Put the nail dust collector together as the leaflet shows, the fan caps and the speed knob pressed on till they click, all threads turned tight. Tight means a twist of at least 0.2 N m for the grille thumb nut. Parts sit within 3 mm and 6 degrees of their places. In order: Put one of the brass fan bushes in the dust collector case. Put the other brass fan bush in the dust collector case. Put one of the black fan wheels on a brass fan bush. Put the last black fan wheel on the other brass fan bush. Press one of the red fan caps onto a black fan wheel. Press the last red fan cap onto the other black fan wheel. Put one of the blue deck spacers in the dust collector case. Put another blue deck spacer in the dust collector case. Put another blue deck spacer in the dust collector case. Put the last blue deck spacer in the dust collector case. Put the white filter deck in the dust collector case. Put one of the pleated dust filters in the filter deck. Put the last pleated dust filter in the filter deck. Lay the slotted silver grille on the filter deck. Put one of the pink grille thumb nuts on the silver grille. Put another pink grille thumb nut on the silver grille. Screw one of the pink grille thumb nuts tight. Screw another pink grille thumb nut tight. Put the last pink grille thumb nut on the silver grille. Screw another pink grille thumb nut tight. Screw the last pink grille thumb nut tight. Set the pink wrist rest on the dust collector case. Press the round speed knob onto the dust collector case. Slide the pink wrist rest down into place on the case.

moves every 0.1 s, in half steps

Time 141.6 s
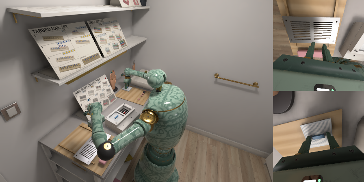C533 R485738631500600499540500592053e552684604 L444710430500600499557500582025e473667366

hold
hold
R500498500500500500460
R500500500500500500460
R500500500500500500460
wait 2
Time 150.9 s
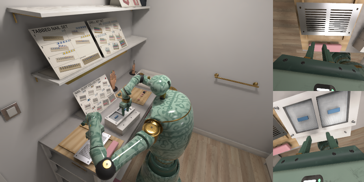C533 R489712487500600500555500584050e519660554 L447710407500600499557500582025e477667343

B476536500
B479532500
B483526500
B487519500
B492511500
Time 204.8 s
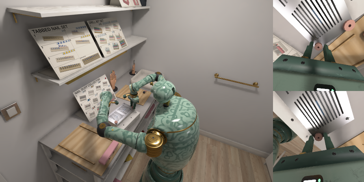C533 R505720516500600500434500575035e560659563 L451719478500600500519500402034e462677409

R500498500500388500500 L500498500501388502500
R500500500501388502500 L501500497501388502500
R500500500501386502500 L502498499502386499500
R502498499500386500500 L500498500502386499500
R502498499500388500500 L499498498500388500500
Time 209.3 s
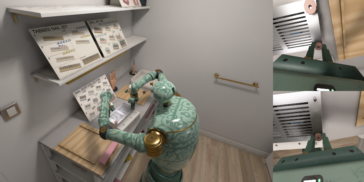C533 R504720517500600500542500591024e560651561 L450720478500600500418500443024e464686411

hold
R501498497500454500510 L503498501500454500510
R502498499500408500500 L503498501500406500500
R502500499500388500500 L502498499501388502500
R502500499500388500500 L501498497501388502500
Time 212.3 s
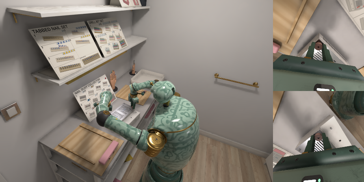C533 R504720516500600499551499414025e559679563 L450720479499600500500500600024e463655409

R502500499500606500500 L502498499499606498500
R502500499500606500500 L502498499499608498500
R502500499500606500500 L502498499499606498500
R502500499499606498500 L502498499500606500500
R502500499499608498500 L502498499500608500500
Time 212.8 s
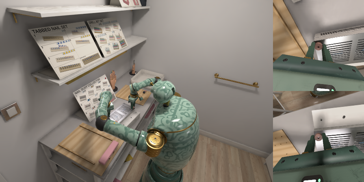C533 R504720516500600500448500414025e560672564 L450720479500600500588500548024e461663407

R502500499500608500500 L502498499500608500500
R502500499500606500500 L502498499499606498500
R502500499500606500500 L502498499497606499500
R502500499499606498500 L502498499498606501500
R502500499499608498500 L502498499500608500500
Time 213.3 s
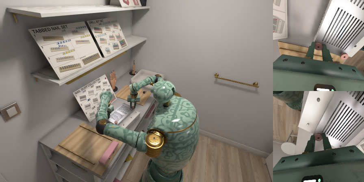C533 R504720516500600500400500496025e560665564 L450720479500600500588500453024e461671408

R502500499500606500500 L502498499500606500500
R502500499500606500500 L502498499500606500500
R502500499499608498500 L502498499500608500500
R502500499499608498500 L502498499498608501500
R502500499499606498500 L502498499498606501500
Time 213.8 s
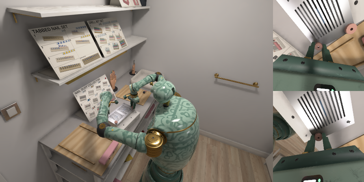C533 R504720516500600500441500581025e560659563 L450720478500600500510500401024e462678409

R502500499500606500500 L502498499499606498500
R502500499500604500500 L503498501499606498500
R502500499499606498500 L503498501500606500500
R502500499499600498500 L503498501500600500500
R501500497500562500500 L503498501500562500500
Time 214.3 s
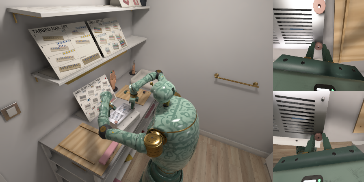C533 R504720517500600500532500595025e560652562 L450720478500600500424500435024e464685411

R501500497500524500500 L503498501500524500500
hold
hold
R502498499500500500500
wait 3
R502498499500452500510 L503498501500454500510
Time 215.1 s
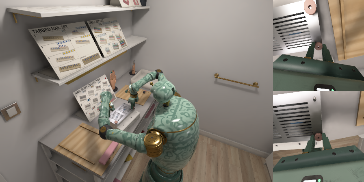C533 R504720517500600500542500591025e560651561 L450720478500600500418500443024e464685411

R502498499500406500500 L503498501501408502500
R502500499500386500500 L502498499501386502500
R500500500500388500500 L499498498503386501500
R500500500500388500500 L500500500502388499500
R502500499501386502500 L500500500502386499500
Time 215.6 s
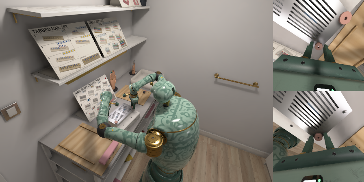C533 R504720517500600500460500592035e560658563 L451720478500600500487500401034e462678409

R502500499501386502500 L502498499500386500500
R502498499500388500500 L501498497500386500500
R500498500500388500500 L501498497500386500500e499476496
R500498500501388502500 L500498500501388502500
R500500500501386502500 L500498500501388502500
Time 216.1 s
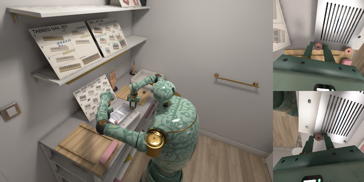C533 R504720517500600500401500512035e560665564 L451720478500600500580500440034e461670408

R502500499500388500500 L502498499502388499500
R500500500500386500500 L501500497502386499500
R499498498500388500500 L499500498500388500500
R501498497501386502500 L500498500500386500500
R502500499501388502500 L500496500503388501500
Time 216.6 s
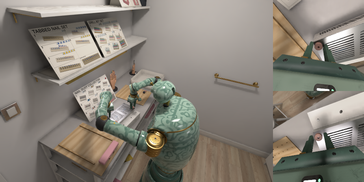C533 R504720516500600500448500415035e559672563 L450720478500600499588500547034e461662408

R502500499500388500500 L502498499503386501500
R500498500500388500500 L501498497500388500500
R500498500500388500500 L502498499500388500500
R502500499500386500500 L502498499503386501500
R502500499500388500500 L502498499503390501500
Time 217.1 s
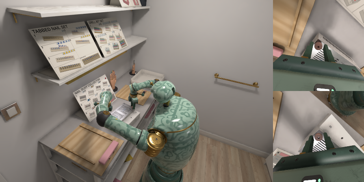C533 R504720517500600500538500408035e559679563 L451720479500600500513500599034e463654409

R502500499501394502500 L499498498502394499500
R500500500501418502500 L500498500500418500500
R501500497500456500483 L502498499500456500484
R501498497500520500500 L502498499500520500500
R502498499500576500500 L501500497500574500500e493514494
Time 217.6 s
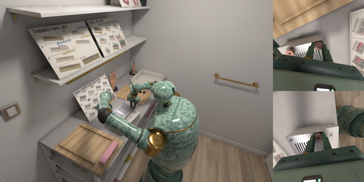C533 R505720517500600500584500446025e558683562 L451720479500600500454500589025e464650410

R502498499500602500500 L501500497500602500500
R502498499500604500500 L502500499500606500500
R500498500500606500500 L502500499499606498500
R500498500500606500504 L502500499497606499500
R500498500500606500500 L502500499497606499500
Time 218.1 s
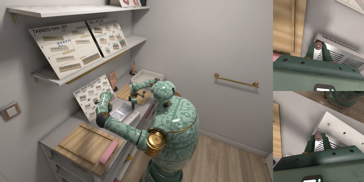C533 R505720516500600500506500400025e559675563 L451720478500600500545500589025e462657408

R500498500500606500500 L502500499498606501500
R500498500500606500500 L502500499500606500500
R500498500500604500500 L502500499497604499500
R500498500500604500500 L502500499497604499500
R500498500500606500500 L502500499500606500500
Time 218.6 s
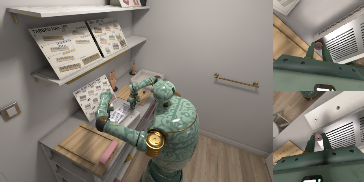C533 R505720516500600500427500431025e559668563 L450720478500600500597500523025e461665407

R500498500500606500500 L502498499500606500500
R500498500500604500500 L503498501499604498500
R500498500500604500500 L503498501499604498500
R502498499500604500500 L503498501500606500500
R502498499500606500500 L503498501500606500500
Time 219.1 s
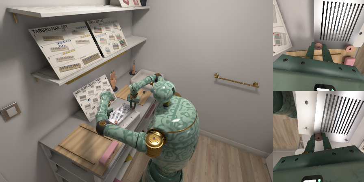C533 R504720516500600500404500529025e560662563 L450720478500600500568500426025e461673408

R502498499500608500500 L503498501500608500500
R502498499500606500500 L502500499498606501500
R502498499500604500500 L502500499498606501504
R502498499500604500500 L502500499500604500504
R502498499500602500500 L502500499500600500500
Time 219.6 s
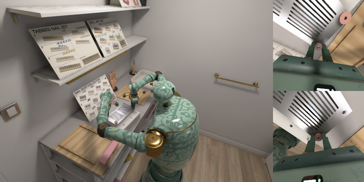C533 R504720516500600501469499595025e560656562 L451720478500600500478500403025e462680409

R502498499500564500500 L500500500500564500504
R502498499498526501500 L503500501500526500500
hold
hold
R502498499500500500500
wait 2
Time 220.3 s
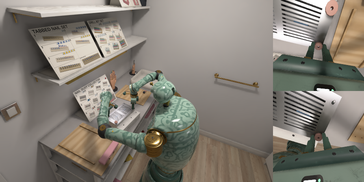C533 R504720517500600500498500600025e560654562 L450720478500600500451500413025e463682410

R502500499500544500500
R502500499500580500500
R502498499500562500500
R500498500500522500500
R500498500500506500500
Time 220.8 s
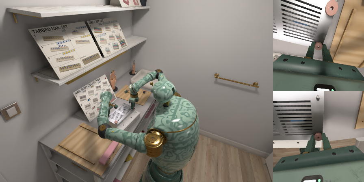C533 R505720516500600500535500594024e560651561 L450720478500600500451500413025e463682410

hold
R500498500500502500511
hold
hold
hold
R502498499
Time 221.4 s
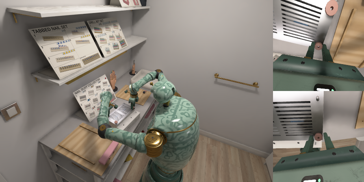C533 R504720516500600500536500593035e560651561 L450720478500600500451500413025e463682410

R502484499
R503466503500496500500
R513448516500484500500
R523440532500472500500
R531454544500466500500
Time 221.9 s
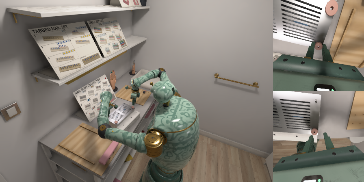C533 R507710520500600500526500597035e566648562 L450720478500600500451500413025e463682410

R536476552500464500500
R542496561500462500500
R548506571500462500500
R552514582502464499500
R552516591502464499500
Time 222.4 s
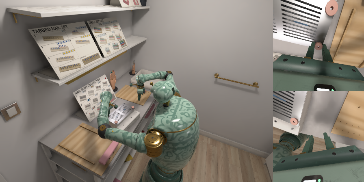C533 R519709540499600500488500599035e585656567 L450720478500600500451500413025e462682410

R546518594502464499500
R539516592502464499500
R536516589502464499500
R530516585502464499500
R527516588502462499500
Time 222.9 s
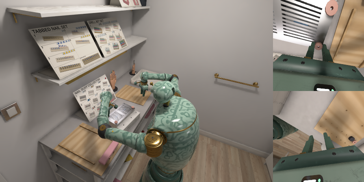C533 R528713561500600499459500591035e600664566 L450720478500600500451500413025e462682410

R524514592502464499500
R523516594502464499500
R522518597502462499500
R520516598503462501500
R520514598503464501500
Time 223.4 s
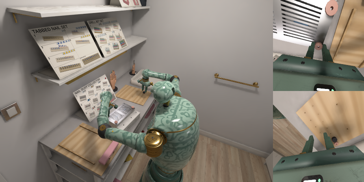C533 R534718586500600499431501572035e603667566 L450720478500600500451500413025e463682410

R520516593503464501500
R518518588503464501500
R516518582502462499500
R515520574502464499500
R513524570503466501500e468498506
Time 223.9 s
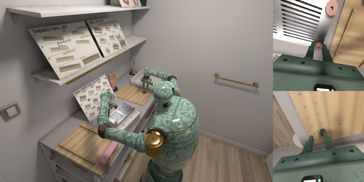C533 R538723608501600499411501545035e597668567 L450720478500600500451500413025e463682410

R514530568503470501500
R512536556503476501500
R507542540503482501500
R503534523503490501500
R501522508
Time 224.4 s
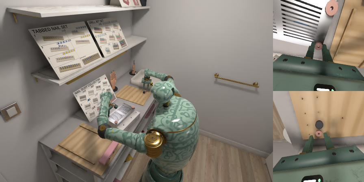C533 R541732621500600499403500526035e589669568 L450720478500600500451500413025e462682410

hold
hold
hold
R501512502
R501522502
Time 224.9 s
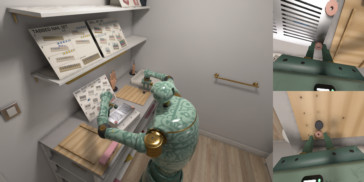C533 R541735621500600500403500526035e589670568 L450720478500600500451500413025e462682410

R501528502
R501526502
R501522502
R500518500
R502510499
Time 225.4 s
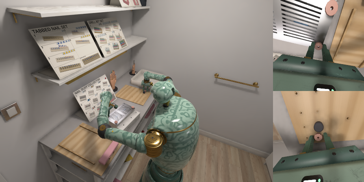C533 R541741622500600500404500526035e588672568 L450720478500600500451500413025e462682410

hold
hold
R500498500500500500465
hold
hold
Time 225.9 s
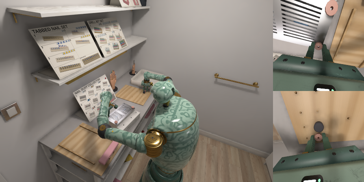C533 R541741622500600500403500526025e588672568 L450720478500600500451500413025e462682410

hold
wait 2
R502484499 L503500501500546500500
R501464497500498500500 L503500501499592498500
R496434491500490500500 L503500501499612498500
R490412485500484500500 L503500501500604500500
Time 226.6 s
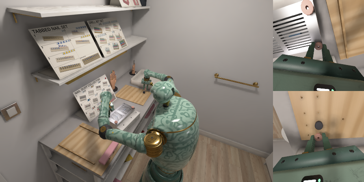C533 R540731621500600500402500522025e589670568 L450720478500600500410500457025e463685411

R481410469500478500500 L502500499500568500500
R473422455500472500500 L502500499500528500510e502500499
R471442449499468498500 L503500501500506500509
R470460447497464499500 L502496499
R467472444497462499500 L502484499500498500500
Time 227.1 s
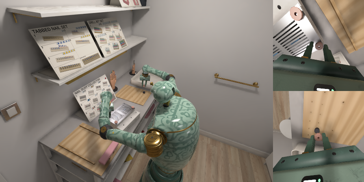C533 R533715609500600500400500494025e592666567 L451720479500600500403500476034e464686411

R463476440500462500500 L501470497500490500500
R457480431500462500500e494488500 L507456495500462500500
R458484427498462501500 L510450492502434499500
R454488424498462501500 L512460491502418499500
R453490422498462501500 L513476490500412500500
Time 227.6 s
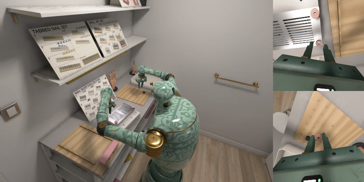C533 R523711592500600501407500463025e591664567 L452710477500600500421500439034e461675409

R451490421500462500500 L515486490500410500500
R451490421500462500500 L517490489500410500500
R451490421498462501500 L519492488500410500500
R453490422498462501500e462486498 L519494488500412500500
R454490424500462500500 L519494488502412499500
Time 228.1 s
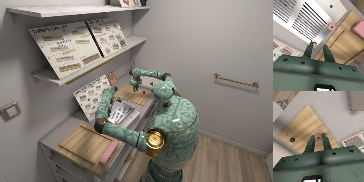C533 R508709570500600500428500431025e582661567 L457708474500600500500500400034e460664404

R452490422500462500500 L520494485502410499500
R453490422498464501500 L520494485500412500500
R453490422498462501500 L521494487500412500500
R456492427500462500500 L521494487500412500500
R457492431500462500500 L520496485500412500500
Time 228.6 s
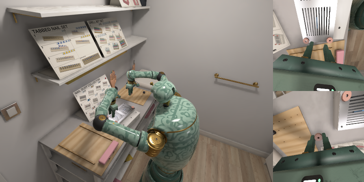C533 R496706550500600500456500410025e568659565 L463706471500600500573500432034e460654400

R461494436500462500500 L520496485500412500500
R466496442498464501500 L521494487502412499500
R468498446498466501500 L521494487502412499500
R468500446500466500500e457498483 L521494487500410500500
R470508452501470502500e461500483 L519496488500410500500
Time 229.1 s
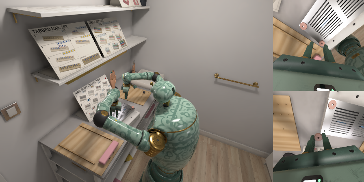C533 R486706534501600500488500401025e555659561 L468706468500600500600500507034e462643397

R475516458501478502500 L517498489500412500500
R485516474498488501500 L515500490500412500500
R496514491 L513504490500414500500
L514512492502426499500
R502502499 L512520493502444499500
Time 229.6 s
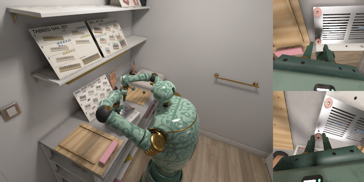C533 R484710530500600499495499400025e550660559 L472708466500600500569500573034e466634397

L509520494500468500500
L503516497500488500500
hold
L502502499
hold
hold
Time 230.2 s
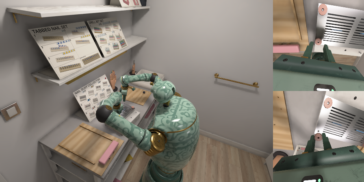C533 R484710530500600499495499400025e550660559 L472710465500600500561500579034e467634397

R500510500 L500512500
R500522500 L500526500
R500530500 L500530500
R500528500 L502526499
R501524497 L502522499
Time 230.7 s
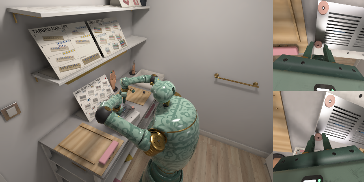C533 R483716530500600499495499400025e550664559 L472717465500600500561500579034e465637398

R501516497 L500516500
R502514499 L499508498
R502512499
R502506499 L502500499
hold
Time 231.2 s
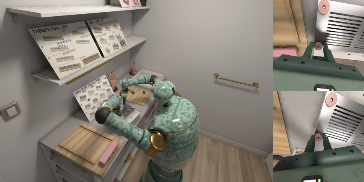C533 R483719530500600500495500400025e550666559 L472719465500600500562500579034e465638398

hold
L500498500500500500486
hold
L502500499
hold
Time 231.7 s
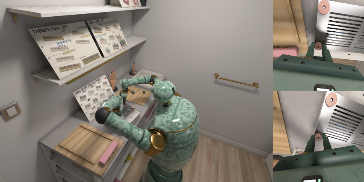C533 R483719530500600500495500400025e550666559 L472719465500600500562500579025e465638399

R502498499500506500506 L502500499500506500500
R502500499500544500500 L502500499500544500500
R502500499500586500500 L503500501500584500500
R502500499500606500500 L503500501500606500500
R501500497500608500500 L503500501500608500500
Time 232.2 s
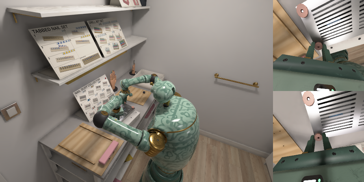C533 R483719530500600500446500416025e550663559 L472719465500600500592500539025e462644397

R501500497500608500500e499470496 L503500501500608500500
R501500497500610500500 L503500501499610498500
R501500497499610498500 L503500501499610498500
R501500497499608498500 L503500501500608500500
R501500497500608500500 L503500501500608500500
